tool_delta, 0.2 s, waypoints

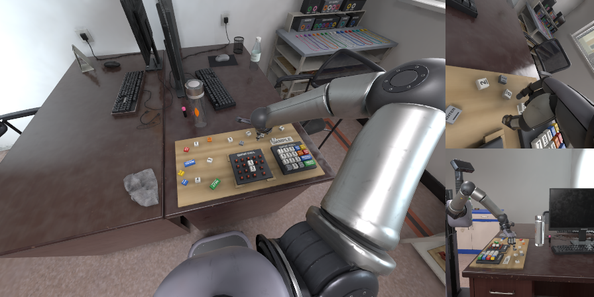R 170 506 426, 0 100 -1, 61 1 79, 24, tips 13 14 105, 13 64 105, 6 37 62, -9 34 55. Base. Camera 572, 0 82 57, 100 0 0

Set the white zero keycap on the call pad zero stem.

R509541527499500474501t500500500i500500500m500500499r500500500 B500500500
